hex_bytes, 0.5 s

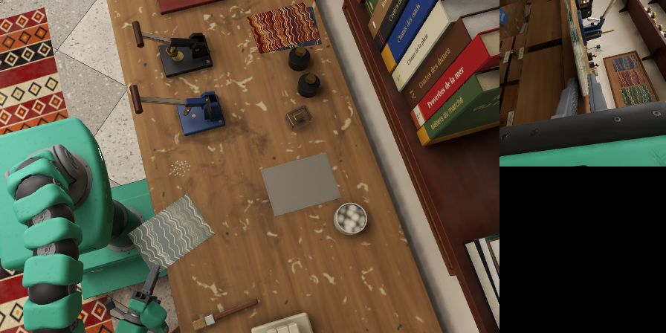R -270 1298 86, 33 0 94, 1 -100 0, 17. Camera 1300, 0 96 29, 100 0 0

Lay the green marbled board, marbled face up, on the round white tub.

7C8957826800800800FF2
